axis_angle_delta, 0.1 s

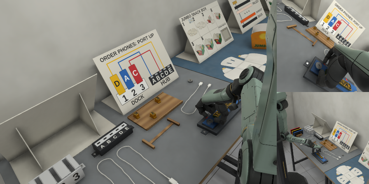R 269 -334 27, 3 0 -100, 96 -29 3, 17, tips 23 31 128, 23 81 130, 8 53 89, -14 49 79. Base. Camera 115 357 660, 48 -68 -56, -86 -49 -14

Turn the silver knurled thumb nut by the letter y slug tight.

position: 1.0 1.6 0.0; rotation: -0.99 -0.01 -0.16 0.2; thumb: 0.0 0.0 0.0; index: 0.0 -0.1 0.0; middle: 0.0 0.0 -0.1; ring: 0.0 0.0 0.0
base: 0.0 0.0 0.0
